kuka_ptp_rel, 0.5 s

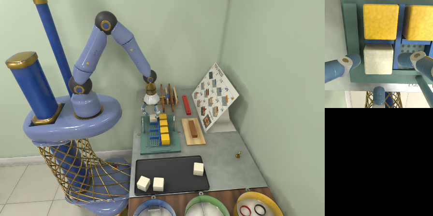R joints -6 27 -1 128 3 25 122, 418 34 91, 1 1 -100, -49 -87 -2, 56, tips 0 -36 146, 32 18 146, -31 18 147. Torso joints 575. Base. Camera 420 -879 817, 5 80 -60, 100 -8 -2

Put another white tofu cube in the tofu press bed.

PTP_REL {A1 6.60, A2 -10.55, A3 -4.41, A4 -0.52, A5 0.84, A6 11.79, A7 -6.61}
GRIP(60.7)
SET_thumb({thumb_x 0.0, thumb_y -3.2, thumb_z 1.0})
SET_index({index_x 1.8, index_y 1.0, index_z 1.1})
SET_middle({middle_x -2.1, middle_y 0.9, middle_z -0.1})
